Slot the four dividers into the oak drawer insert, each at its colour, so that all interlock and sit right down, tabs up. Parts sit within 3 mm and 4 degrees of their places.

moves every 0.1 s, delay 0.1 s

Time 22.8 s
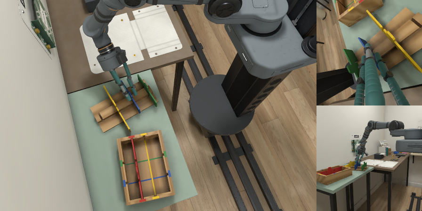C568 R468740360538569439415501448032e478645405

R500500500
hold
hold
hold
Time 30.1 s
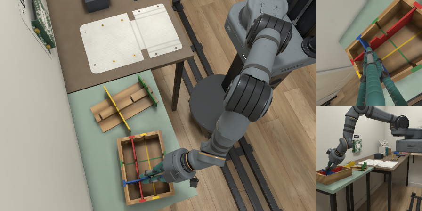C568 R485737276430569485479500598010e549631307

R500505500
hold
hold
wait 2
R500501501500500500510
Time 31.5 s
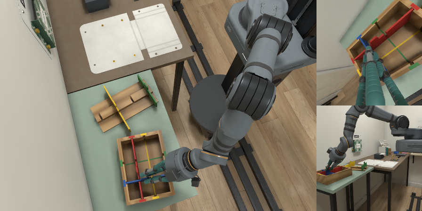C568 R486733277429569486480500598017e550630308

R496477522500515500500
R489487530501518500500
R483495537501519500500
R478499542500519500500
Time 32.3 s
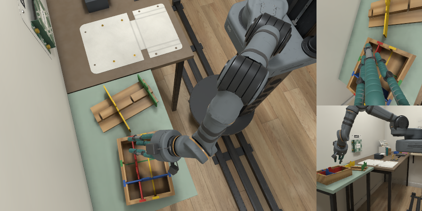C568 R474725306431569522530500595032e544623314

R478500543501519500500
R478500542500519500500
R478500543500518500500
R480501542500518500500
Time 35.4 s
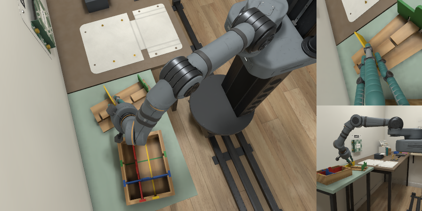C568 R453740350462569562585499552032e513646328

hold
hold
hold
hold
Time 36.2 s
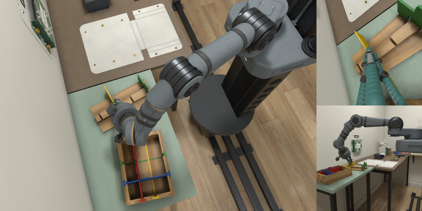C568 R453740350462569562585499552010e513646328

R500475500
R500465500
R500460500500499500500
R501462500500497500500e512469505
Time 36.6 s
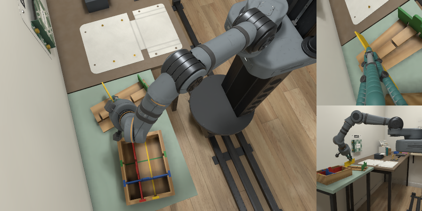C568 R452730350462569562585500553010e514637329

R501471498501491500500e517472504
R502482494501486500500
R503492490501483500500
R504498488501482500500
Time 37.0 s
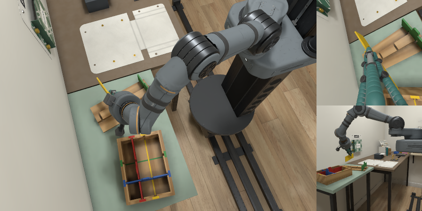C568 R453717349454569556577500563010e521624331

R506500485500481500500
R508500483500481500500
R509499483500482500500
R508500483500482500500
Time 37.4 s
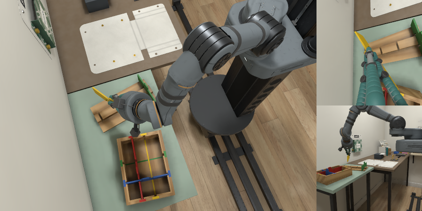C568 R455717343440568541556499583010e527617332

R507500483500481500500
R508500482500481500500
R508499482500481500500
R508500483500481500500
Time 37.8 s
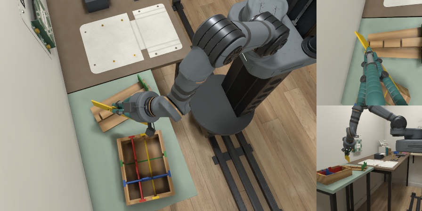C568 R459717335431568523531499595010e531613333

R508500483500481499500
R508500482500481499500
R508500482500481500500
R508499482500480500500
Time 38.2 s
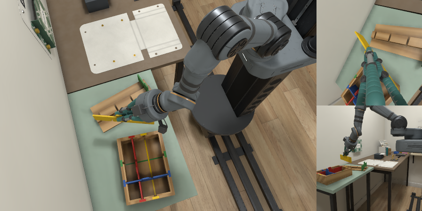C568 R463717327428569503503499600010e533610336

R509500482500480500500
R509500483500481500500
R508500483500481500500
R508500482500481500500
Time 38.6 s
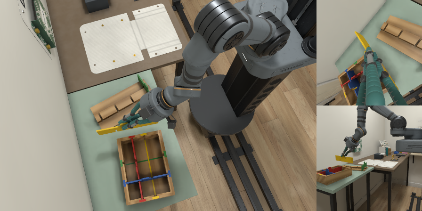C568 R467717319430569482474499597010e531608339

R509500482500480500500
R509499482500480500500
R509499483500480500500
R509500483500480500500
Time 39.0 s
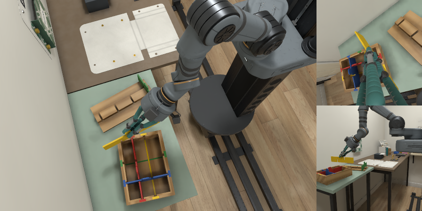C568 R472717312438569463448499585010e527608343

R509500483499480500500
R509500483499481500500
R509500483500481500500
R509500482500480500500
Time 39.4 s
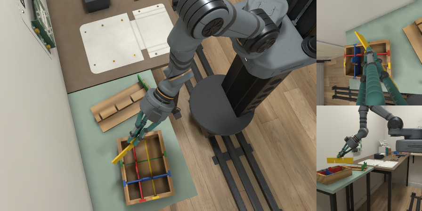C568 R476717304451569446426499567010e521608348

R509500482500480500500
R510500483500480500500
R510500484500481500500
R510499483499481500500
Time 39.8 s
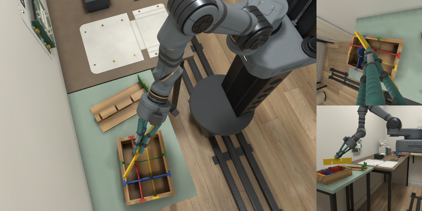C568 R481717297469569435409499542010e516608350

R510499483499481500500
R510499484499480500500
R510500486500480500500
R509500488500481500500
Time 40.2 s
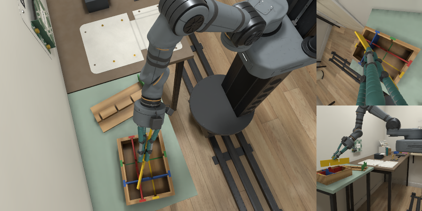C568 R485717289489569428401500515010e512610351

R507500491499482500500
R505501494499483500500
R503508498500487500500
R501513500500492500500
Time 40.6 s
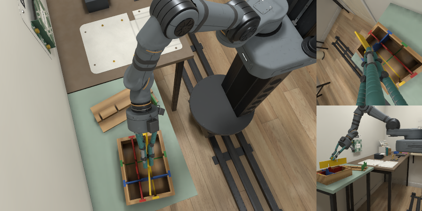C568 R488717286509569428401500487010e506614352

R500513500499496501500
R500510500
R500505500
hold
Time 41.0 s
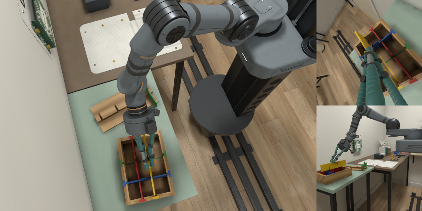C568 R488722286515568428402499479010e503620352

R500500500
hold
hold
R500502499501499499500
R500505498501498498500
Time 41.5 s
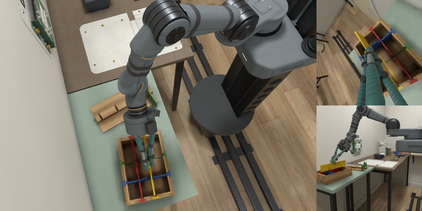C568 R489723285514569429402499479010e503620351

R500506499
R500505500
R500505500
R500506500
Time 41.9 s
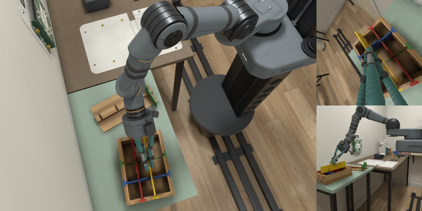C568 R488725285517569429402501478010e502622351

R500506500
R500505500
R500505500
R500505500
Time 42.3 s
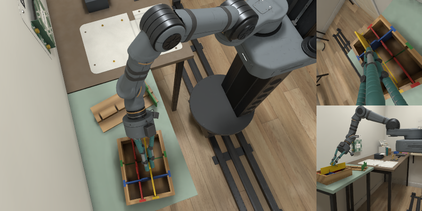C568 R489728285517569429403501478010e501624350

R500506500
R500506500
R500505500
R500505500
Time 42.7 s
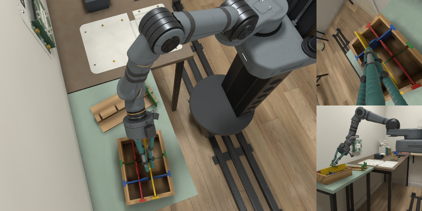C568 R488730285517569429403501478010e500627350

R500506500
R500506500
R500505500
R500505500
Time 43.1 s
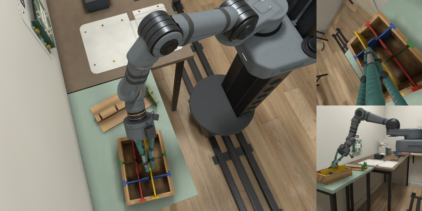C568 R489733285517569429403501478010e499629349

R500506500
R500506500
R500506500
R500506500
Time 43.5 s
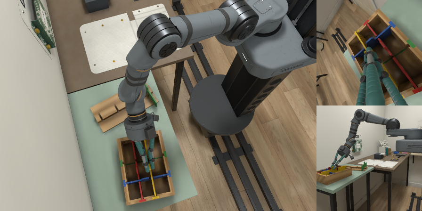C568 R488735285517569429402501478010e499631349

R500505500
R500505500
R500505500
R500505500
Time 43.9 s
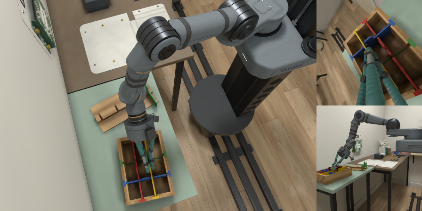C568 R489738285517569429403501478010e498633349

hold
hold
hold
R500501500501500500510
R500501500501500500507
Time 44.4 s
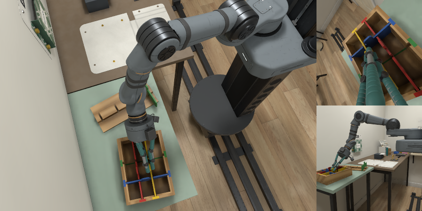C568 R489738285517569429402501478010e498634348

R500501500500500500500
hold
R500498501
R499493502
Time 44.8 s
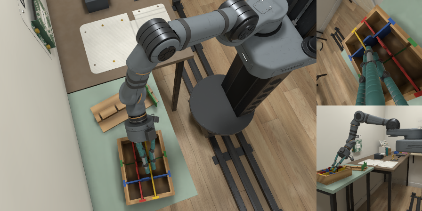C568 R489739285517569430403501478017e498634348

R498485505500501500500
R498475509500504499500
R498471513500509499515
R497476515500514499500
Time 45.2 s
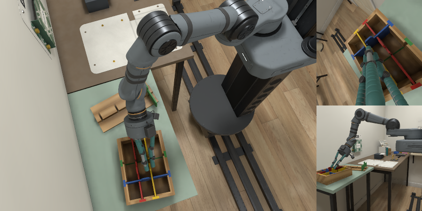C568 R488732287515569429402501481017e499627351

R498485515501517499500
R499494516501518498500
R499499517500518498500
R499501518500518498500
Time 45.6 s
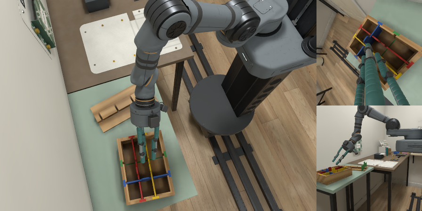C568 R487725294498570428400503505032e504617354

R499501518501518499500
R499500518501518499500e512494499
R499501518501518499500e514496499
R499501518501519498500e511496497
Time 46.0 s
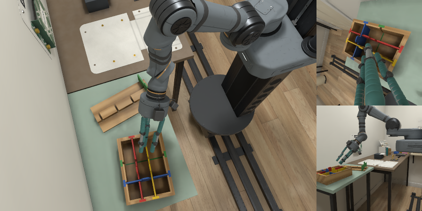C568 R487725302480570431405505532032e507614354

R499500519501519498500e511497495
R498500519501518499500e512497497
R499501518501518499500
R500501518501519499500
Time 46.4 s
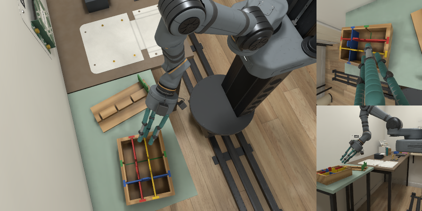C568 R486725310464571440418506557032e512613353

R500500518501519499500
R499500518501519499500
R499500519501519498500
R500500519500519499500
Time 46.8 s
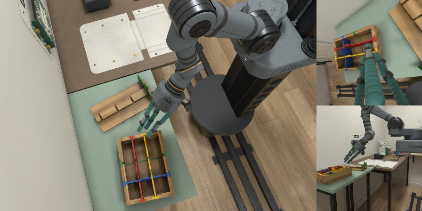C568 R486725318450573453438507578032e518612350

R500500518500519499500
R501500518501519499500
R500500518501519498500
R500501519501519498500
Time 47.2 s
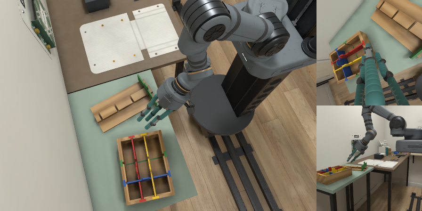C568 R486725327440574469462508592032e525611346

R500501519501518499500
R501500519501518499500e537499498
R501500518501519499500e548499503
R503499520501520499500
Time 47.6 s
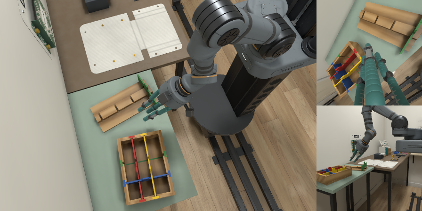C568 R485726335436576487489507599032e534610344

R502499520501519498500
R498501519501519498500
R499501519501519499500
R503500518501519499500
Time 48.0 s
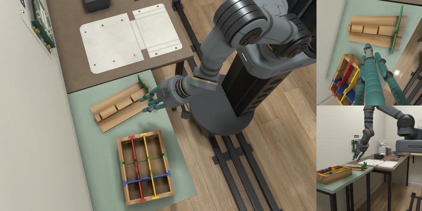C568 R486725344437577507518506598032e542610343

R503500519501519499500
R500500519501519499500
R501501520501519498500
R502500520501519498500
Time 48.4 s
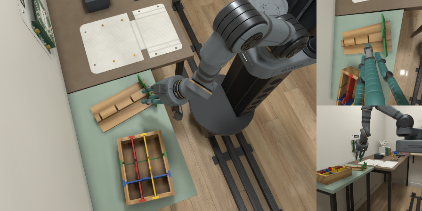C568 R487725352443578525545505589032e541610340

R502500519501519499500
R502501518501518499500
R502503516501518498500
R501505513501519499500
